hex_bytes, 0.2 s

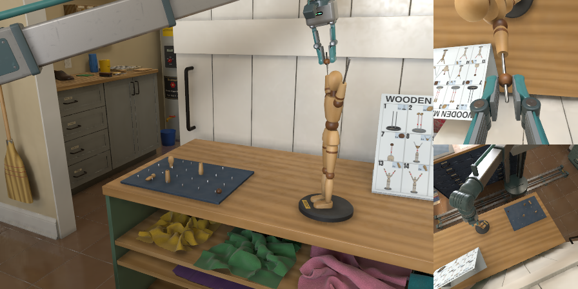R 282 84 1002, 19 98 -2, -86 18 48, 15. Base. Camera 474, 0 30 95, 100 2 0

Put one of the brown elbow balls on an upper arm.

8647F08B38027F97EAFFF800800800
